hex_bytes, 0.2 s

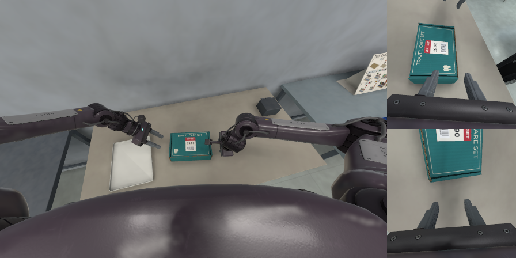R 145 624 281, -2 94 35, -5 -35 94, 50. L -172 591 287, 71 70 -11, -5 -10 -99, 50. Base. Camera 790, 0 85 52, 100 0 0

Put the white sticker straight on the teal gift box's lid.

done
